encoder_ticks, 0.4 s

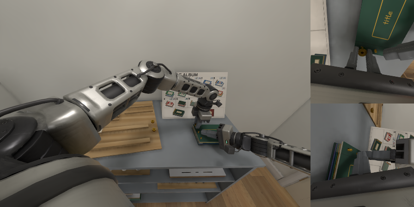R joints 85 14 -129 65 27 32 148, 527 61 64, 10 89 -44, 5 44 90, 0. L joints 92 12 -120 56 109 -68 167, 564 111 58, 0 0 -100, -79 -61 0, 21. Torso joints 467. Base. Camera 107 53 504, 63 49 -60, 62 -79 0
3013,2210,577,2793,2350,2413,3732,0,3093,2182,688,2681,3287,1279,3950,21,467,0,0,2048

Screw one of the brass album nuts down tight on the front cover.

3013,2210,577,2793,2350,2413,3733,0,3094,2183,690,2682,3286,1276,3950,15,467,0,0,2048
